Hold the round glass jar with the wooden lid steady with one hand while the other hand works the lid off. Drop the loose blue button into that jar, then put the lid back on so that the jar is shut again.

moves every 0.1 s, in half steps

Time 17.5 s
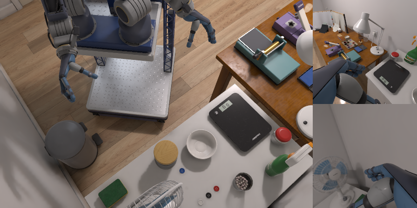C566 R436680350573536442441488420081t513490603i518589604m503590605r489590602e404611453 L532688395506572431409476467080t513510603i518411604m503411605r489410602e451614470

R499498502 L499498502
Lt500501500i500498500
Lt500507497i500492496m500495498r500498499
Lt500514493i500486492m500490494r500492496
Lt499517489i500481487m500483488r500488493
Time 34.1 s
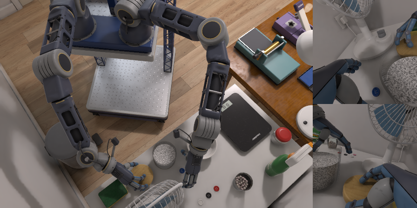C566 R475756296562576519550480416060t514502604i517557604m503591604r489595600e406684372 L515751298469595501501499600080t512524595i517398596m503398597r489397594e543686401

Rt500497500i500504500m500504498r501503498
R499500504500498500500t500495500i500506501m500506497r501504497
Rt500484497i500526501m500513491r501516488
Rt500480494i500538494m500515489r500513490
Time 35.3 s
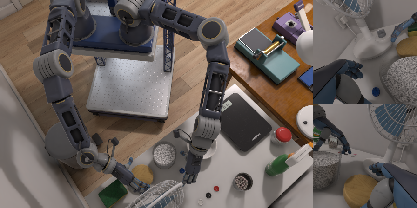C566 R475756296562576519551480416081t513474594i517604595m503606595r490606591e406685372 L515751298469595501501499600080t513518600i515405601m505441593r489433597e543686401

Lt501491505m501534466r502548459
Lt502495503r502520468
Lt501497501m501503492r501504486
Lt499499500m500501496r501501494
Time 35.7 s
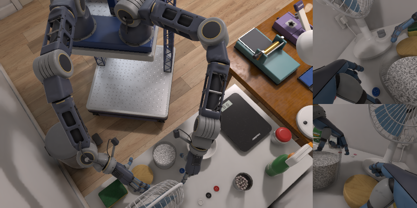C566 R475756296562576519551480416081t513474594i517604594m503605595r490605593e406685372 L515751298469595501501499600061t514511603i513411604m505463564r491466559e543686401

Lr500500496
hold
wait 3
L499500502t500492501i500509500
L499504502t500488497i500517490
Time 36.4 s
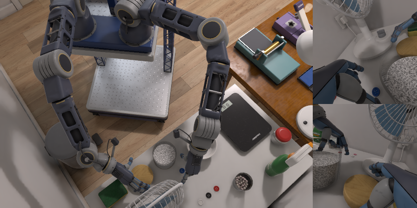C566 R475756296562576519551480416081t513474594i517604594m503605595r490605593e406685372 L515751298469595501501499600059t513510603i513413604m505463562r491466556e543686401

L499508502t500487494i500516488
L499508502498500499500i501511488
L499508502i501510495e495494494
L499508504t503505492i500504498e494490492
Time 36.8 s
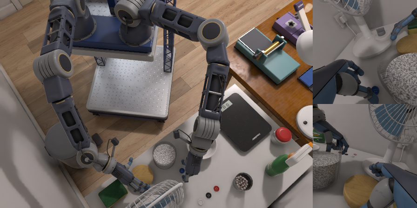C566 R475756296562576519551480416081t513474594i517604594m503605595r490605593e406685372 L515753298469595500501500600030t510490605i513433592m505463562r491466556e542686401

L497508503i500505500
L499508502t499498488
L499508502t501492493
L499508502t501491496
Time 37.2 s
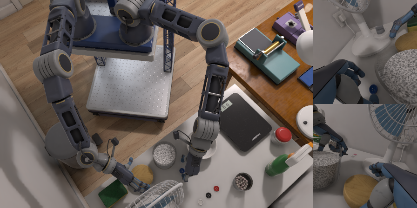C566 R475756296562576519551480416081t513474594i517604594m503605595r490605593e407685372 L515755298469595500501500600027t513490592i514438592m505463562r491466556e542686400

L499508502t500498500i501505498r500500499
L499508502t500501500i500501500
L499508502t500499499i500503500
L499508502t501491497i501506498m500500498r500500498
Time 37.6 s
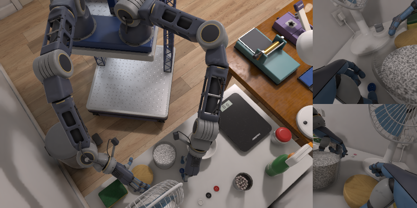C566 R475756296562576519551480416081t513474594i517604594m503605595r490605593e407685372 L515758298469595500501500600022t513487591i514440591m505463562r491466555e542687400

L499508502t500499499i500499500m501500500r501500500
L499508504t500499500i499496501m500500501r500500501
L499508504
L499508502
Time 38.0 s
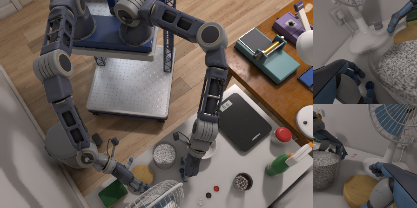C566 R475756296562576519551480416081t513474594i517604594m503605595r490605593e407685372 L515760298469595500501500600019t513483591i514439592m505463562r491466555e542689400

L499510502
L499510502
L499508502
L499508502
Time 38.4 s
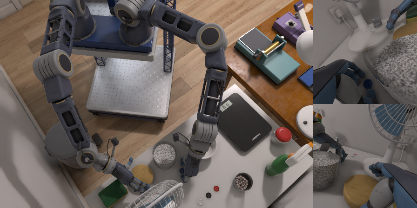C566 R475756296562576519551480416081t513474594i517604594m503605595r490605593e407685372 L515763298469595500501500600020t513483591i514438592m505463563r491466556e542690399

L499508502
L499508502
L499498502
hold
